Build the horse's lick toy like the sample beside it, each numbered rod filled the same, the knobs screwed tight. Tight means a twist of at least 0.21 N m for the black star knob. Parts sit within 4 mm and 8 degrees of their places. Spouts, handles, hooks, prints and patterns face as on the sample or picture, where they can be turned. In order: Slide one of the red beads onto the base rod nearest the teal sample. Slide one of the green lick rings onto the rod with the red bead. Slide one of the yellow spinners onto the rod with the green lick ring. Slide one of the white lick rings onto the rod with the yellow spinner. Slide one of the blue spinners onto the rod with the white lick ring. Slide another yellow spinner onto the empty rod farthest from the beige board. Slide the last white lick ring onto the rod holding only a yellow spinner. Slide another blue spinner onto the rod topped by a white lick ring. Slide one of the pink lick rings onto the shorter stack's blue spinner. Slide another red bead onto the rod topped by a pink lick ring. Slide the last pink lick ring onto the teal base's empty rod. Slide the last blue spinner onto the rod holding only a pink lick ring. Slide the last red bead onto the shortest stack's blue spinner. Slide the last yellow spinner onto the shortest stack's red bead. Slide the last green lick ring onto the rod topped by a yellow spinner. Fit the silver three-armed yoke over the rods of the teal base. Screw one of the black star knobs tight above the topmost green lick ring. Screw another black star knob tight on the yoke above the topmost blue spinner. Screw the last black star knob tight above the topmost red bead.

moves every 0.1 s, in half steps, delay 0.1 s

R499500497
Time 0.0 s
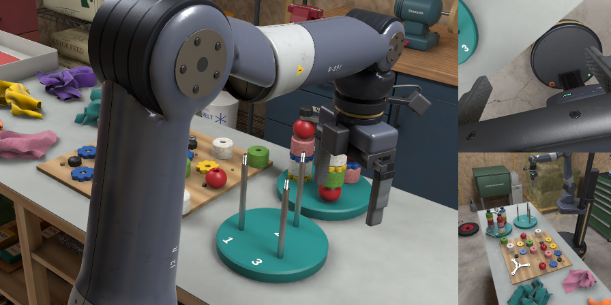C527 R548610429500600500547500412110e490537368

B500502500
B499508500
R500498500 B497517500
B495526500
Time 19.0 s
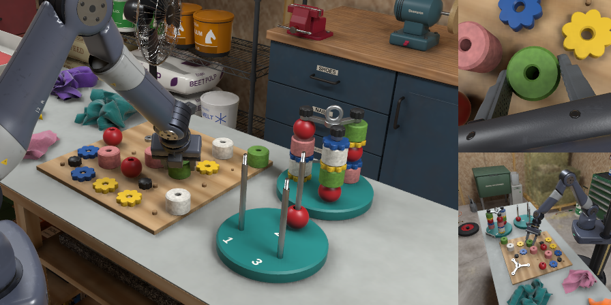C527 R478673566501580560600500497053e442557494

R502458496
R509430489
R520410478501498498500
R538412462500494500500
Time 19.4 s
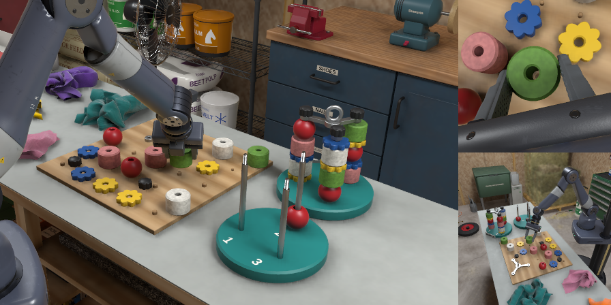C527 R480662565501580560600500498053e439553490

R551422450500492500500
R563432444500492500500
R564438440500490500500
R565442438502490501500
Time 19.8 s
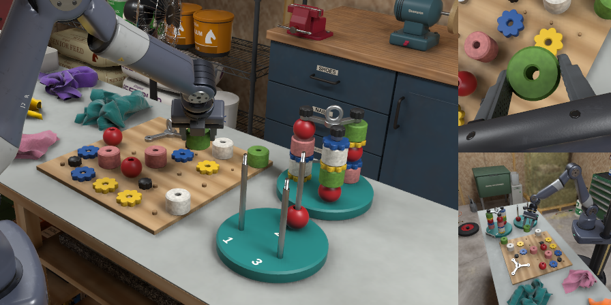C527 R492646554498580560600500503053e437548480

R565442438502490501500
R567440439500490500500
R567442439500492500500
R568444437501492498500
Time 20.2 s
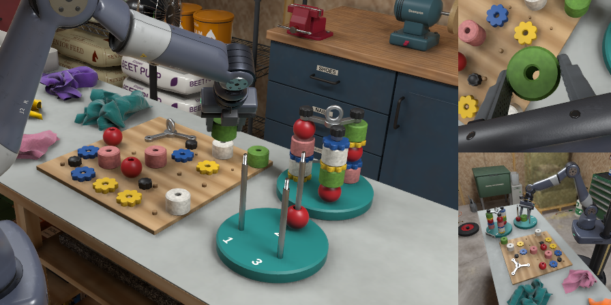C527 R507633542493580559599501511053e442548473

R568448435501490498500
R571456434500490500500
R574464433500490500500
R574476433500490500500
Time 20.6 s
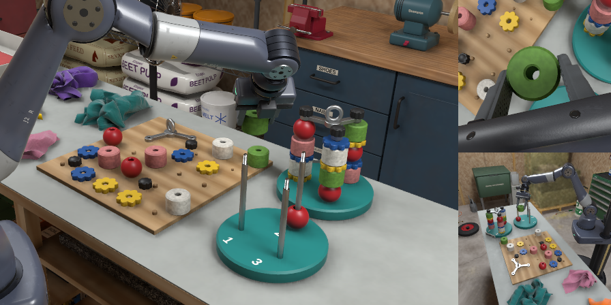C527 R522623528488580559598501518053e450552468

R573488431500488500500
R569496434500490500500
R562500441501492498500
R546500458501494498500
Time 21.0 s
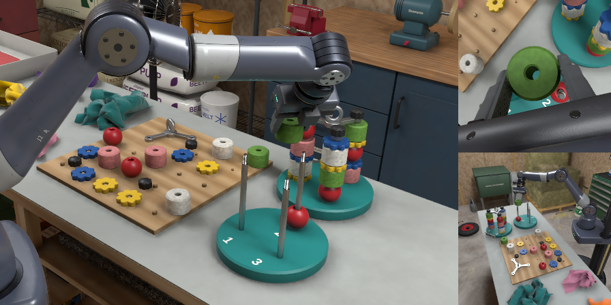C527 R538621513484580558597501526053e463563464

R526500474
R509498489500498500500
R502498496
hold
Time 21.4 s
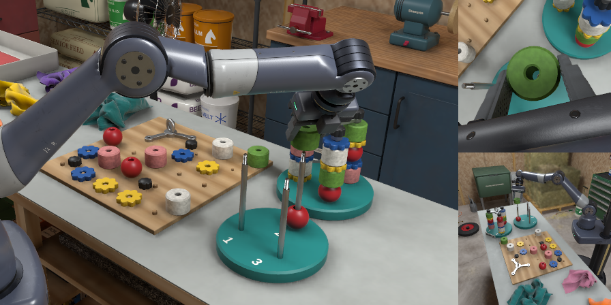C527 R544622508482580557596501529053e470570462

hold
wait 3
R496498500
hold
hold
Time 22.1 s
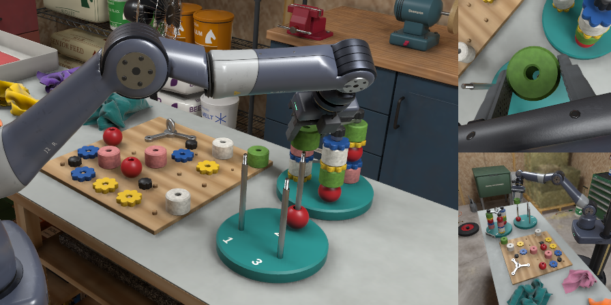C527 R544622509482580557596501529053e470570462

R498496499
hold
R498504499
R497516497
R497528497
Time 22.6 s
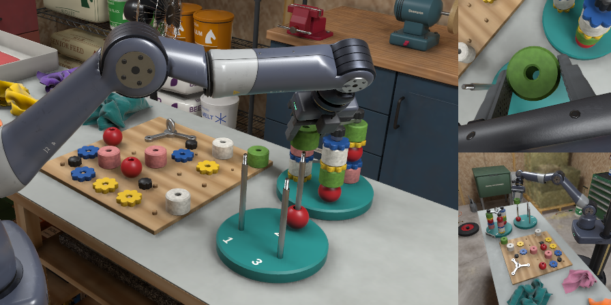C527 R544622509482580557596501529053e470570462

R499534497
R498540499
R498546499
R498560499
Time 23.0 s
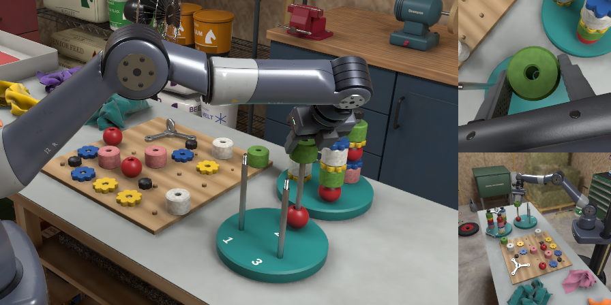C527 R544630509482580557596501529053e471571462

R498580499
R498586499
R499582497
R497564497
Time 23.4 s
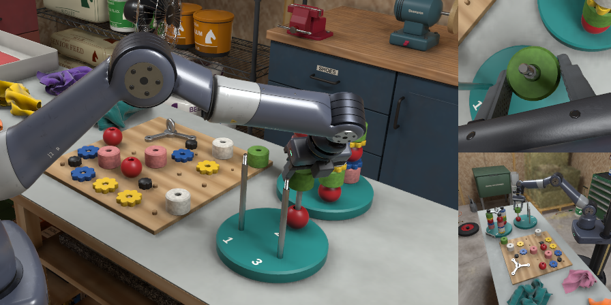C527 R544646509482580557596501529053e474575462

R498540499
R498520499501500498517
hold
hold
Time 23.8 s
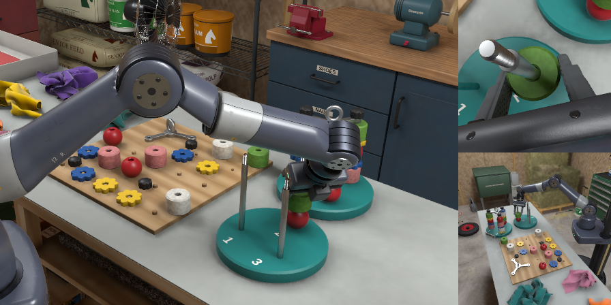C527 R543657509482580558596500529053e476578463

R498498499
hold
hold
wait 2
R500484489
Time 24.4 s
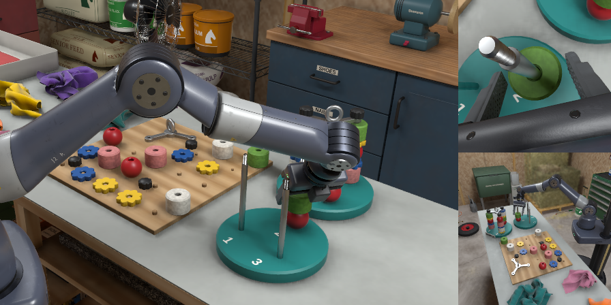C527 R543657509483580558596500529070e476578462

R506466476
R509440463
R510422456500500500504
R504414469
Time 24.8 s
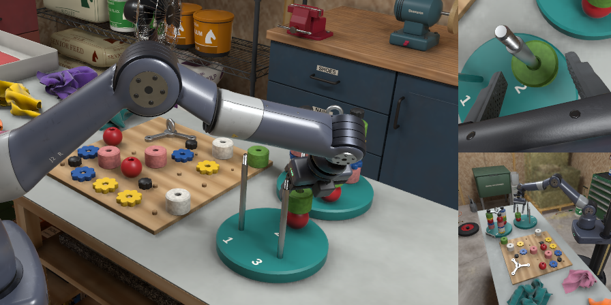C527 R545650504483580558596500529070e475576460

R494420493
R475436529500502500500
R457452556
R444468572500502500500
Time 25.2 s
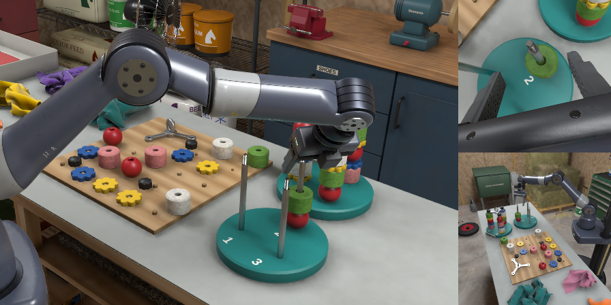C527 R544634503483580558596500528074e471570459

R436482579500504500500
R432492584
R435498583500502500500
R435502581500504500500
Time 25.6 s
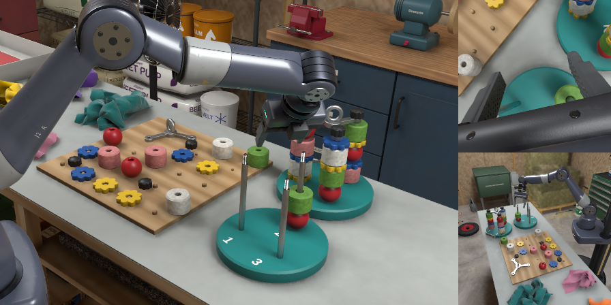C527 R531629520484580558597500526074e460560466

R435504583
R435514581502502501500
R439526578502502501500
R441542573500504500500
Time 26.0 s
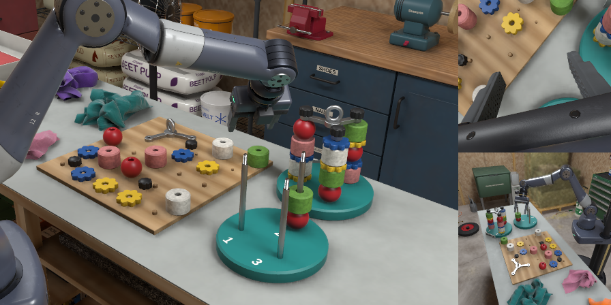C527 R517631538486580558597500524074e452554473

R445554568
R450568561500502500500
R459576552
R464576544500502500500
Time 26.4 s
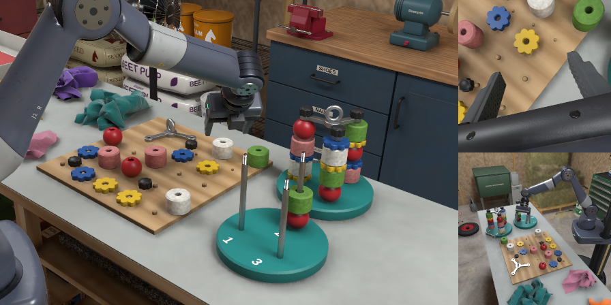C527 R505643553487580558598500522074e448555481

R469570537
R479550524
R486530513
R494512504
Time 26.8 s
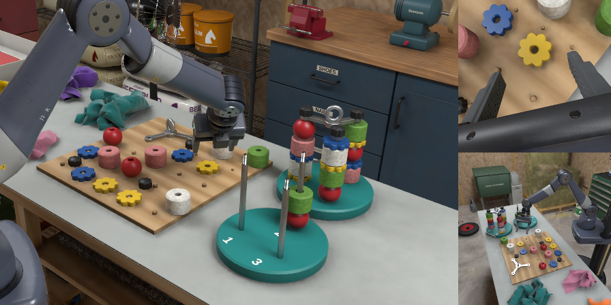C527 R498658562487580558598500521074e450560488

hold
hold
hold
hold
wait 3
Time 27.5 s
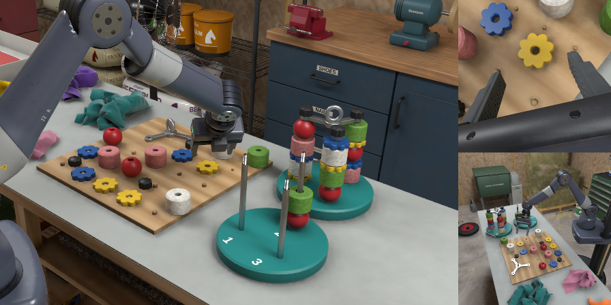C527 R498660562487580558598500521074e451560489

R499498497
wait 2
R498508506
R496520514
R493538527
R492548536
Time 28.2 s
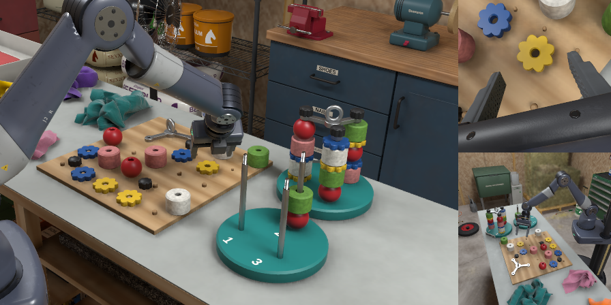C527 R497663565487580558598500521074e451562490

R492552536
R492542529
R493528521
R496516514
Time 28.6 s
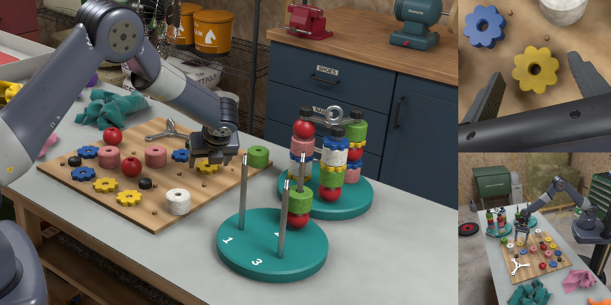C527 R495674572487580558598500521074e454569497

hold
hold
R499498497502500501460
R499498497502500501460
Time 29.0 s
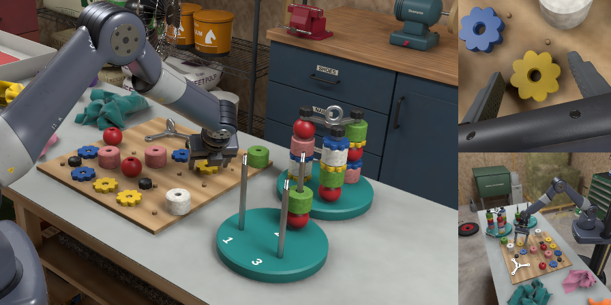C527 R495675574487580558598500521074e455571498

R499498497500500500460
R499498497501502498460
R499498497501500498490
R499498497500500500490
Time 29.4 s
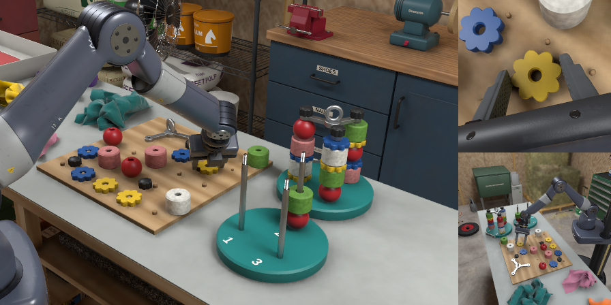C527 R495675574488580559598500520057e455571498

R499498497500500500490
R499498497500500500500
hold
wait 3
R499480497
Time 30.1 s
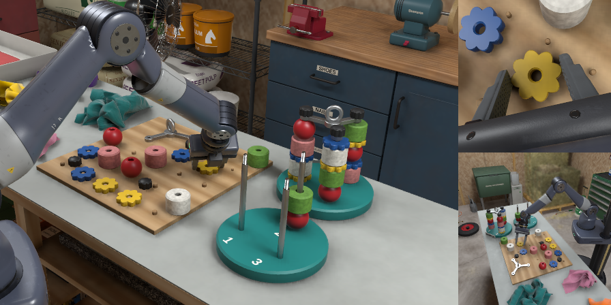C527 R495675574488580559598500521057e455571498

R502456496
R508426486500504500500
R519408471500508500500
R533408453500514500500
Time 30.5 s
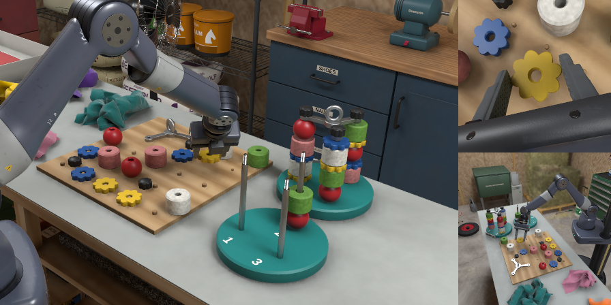C527 R497664572489580559598500518057e452566495

R543422438500518500500
R552430429500522500500
R553434425500522500500
R553436425500522500500
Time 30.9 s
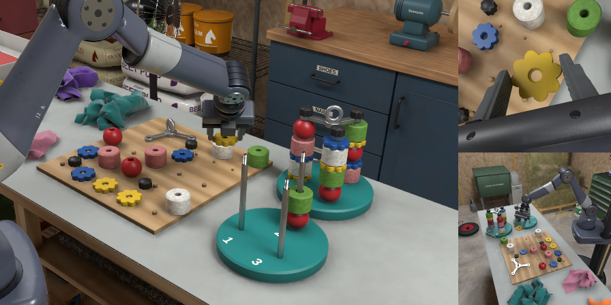C527 R507647558498580560600500504057e448556484

R553436425500522500500
R556436424500524500500
R557438422500524500500
R558446420500524500500
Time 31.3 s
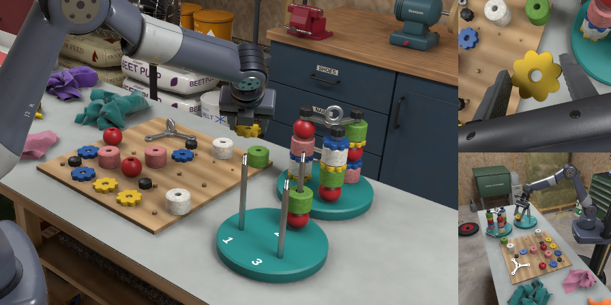C527 R520633542508580560599500486057e446551475

R561452417500526500500
R562466415500526500500
R563478412499526497500
R560492415498526499500
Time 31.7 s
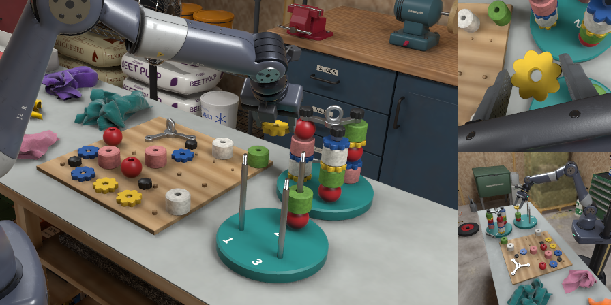C527 R534624524519580557595500468057e446549467

R554498423500524500500
R539502443500518500500
R523502466500510500500
R511500485
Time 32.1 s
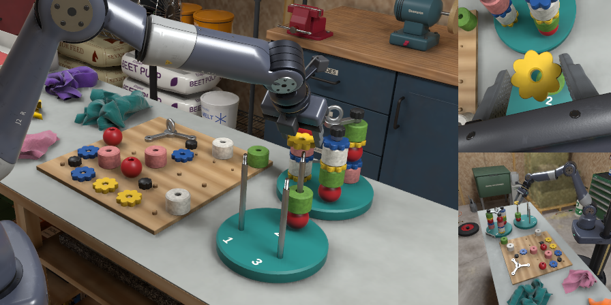C527 R544624509528580553588500453057e449550462

hold
hold
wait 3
R496498500
hold
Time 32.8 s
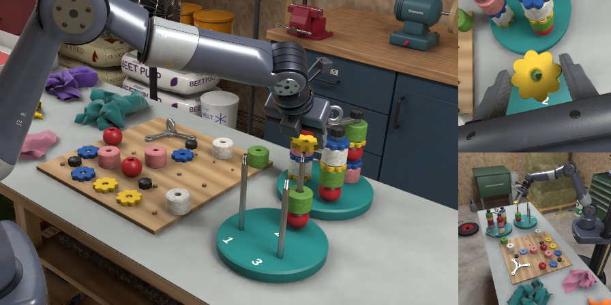C527 R545624508528580553588500453057e449550461

hold
hold
R498512499501502498500
R498524499
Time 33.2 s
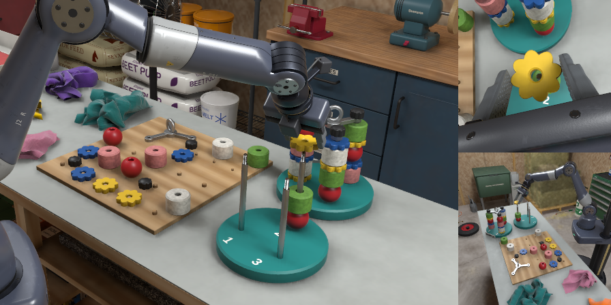C527 R545625509528580553588500453057e449550461

R498532499
R499538497
R499546497
R499556497
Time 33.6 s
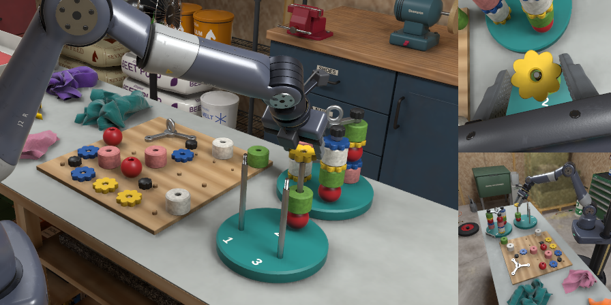C527 R545631509529580553588500452057e451551462

R496566498
R496568498
R496554498
R496532498499500502517
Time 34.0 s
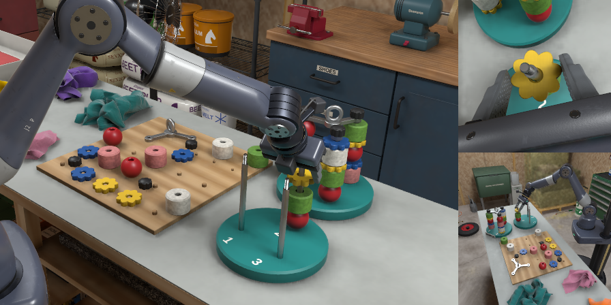C527 R545645508529580553588500452057e456555463

R496512498
R498502499
hold
hold
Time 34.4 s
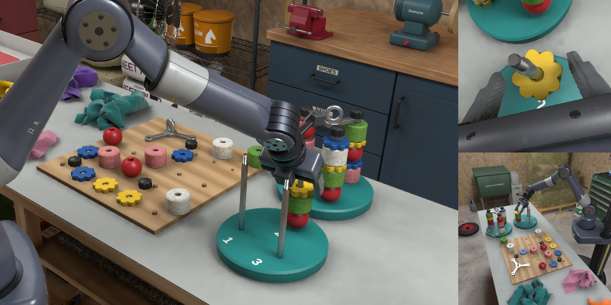C527 R545650508529580553588500452074e457557463

hold
R492482488
R483464478
R469438470501498498500
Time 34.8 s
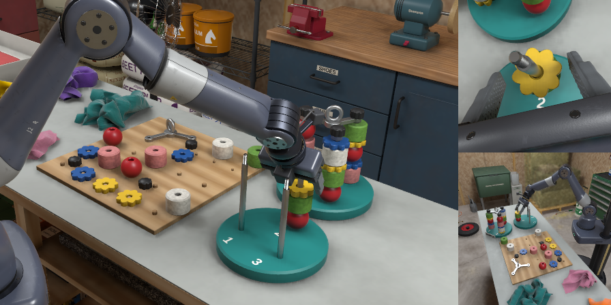C527 R544648507529580553588500452074e457556462

R451420471500494500496
R435414485500492500500
R425420503500490500500
R417426517500488500500
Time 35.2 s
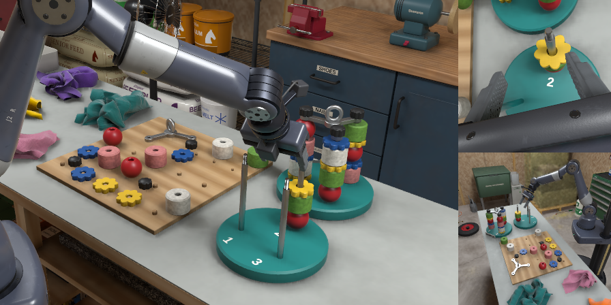C527 R533631503527580554590500456070e444547459

R412436524500486500500
R406460528499484502500
R401488530499484502500
R408528528500484500500
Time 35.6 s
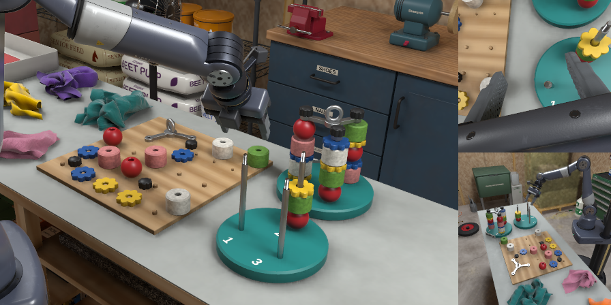C527 R513620508521580556594500465070e427539458

R416558523500486500500
R431578519500488500500
R438590517500490500500
R444594515499490502500
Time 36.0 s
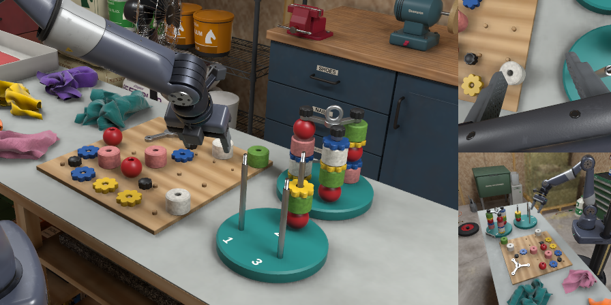C527 R496633513516580558597499475070e420537458

R442592515501490503500
R446584514502492501500
R451574512500492500500
R464556509
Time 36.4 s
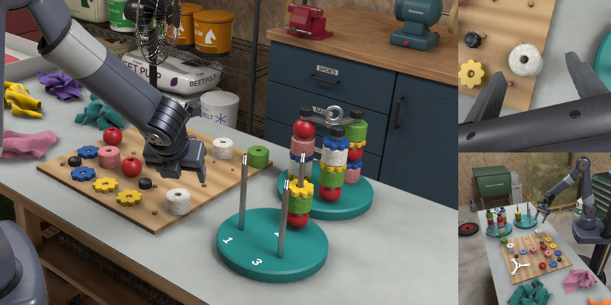C527 R483653516511580559598500481070e426539462

R479534504500496500500
R489516500
hold
R500498500
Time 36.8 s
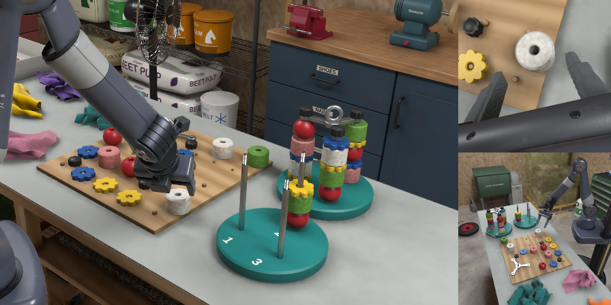C527 R479660517510580559599500484070e431541465

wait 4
R503500499
hold
hold
hold
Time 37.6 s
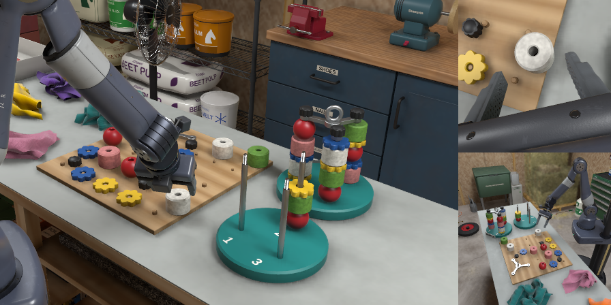C527 R480660517510580559599500484070e431541465

R501514509
R502530520
R506544533
R506550537
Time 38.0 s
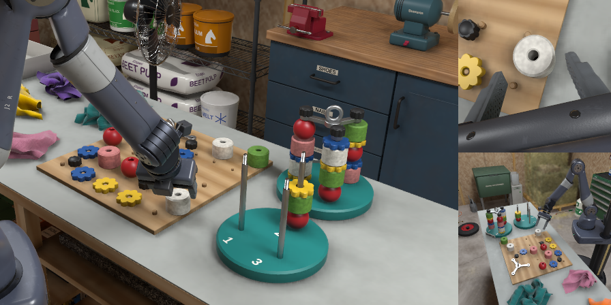C527 R480664521509580559599500484070e435543467

R505542530
R503526519
R501512509
R500502500
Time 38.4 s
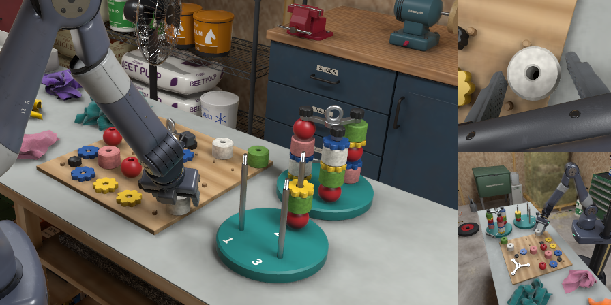C527 R481672527509580559599500484070e442549474

hold
R499498497500500500460
R498498499500500500460
R500498500500500500460
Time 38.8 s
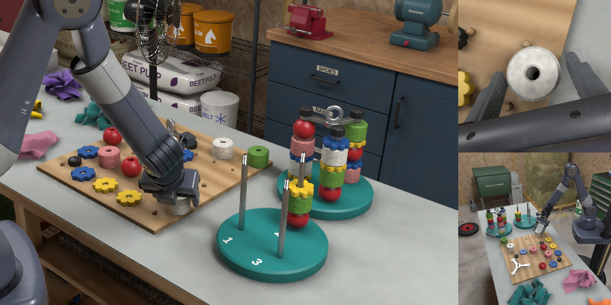C527 R481673527509580559599500484065e443549474

R501498498500500500460
R499500497500500500460
R499498497500500500490
R498498499500500500490
R500498500500500500490
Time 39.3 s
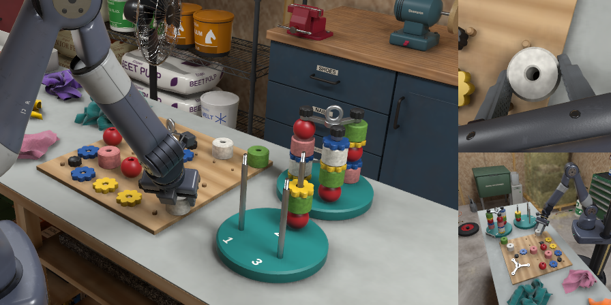C527 R481672527509580559599500484053e443549474

hold
hold
hold
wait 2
R499480497
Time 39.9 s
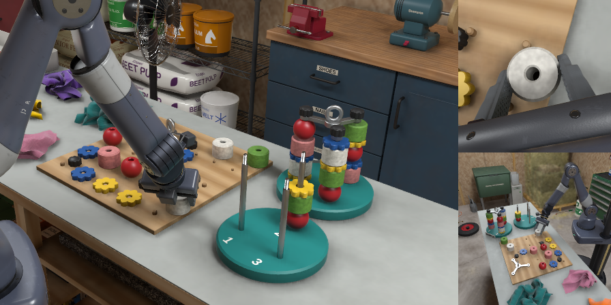C527 R481672527509580559599500484053e443549474

R503456497
R513428495501502498500
R528408490501506498500
R546408483500508500500
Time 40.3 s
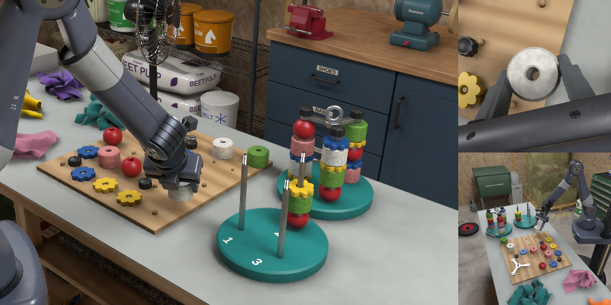C527 R483661526511580559599499483053e436545471

R565414480500510500500
R577422476500512500500
R582426476502512501500
R582428476502512501500
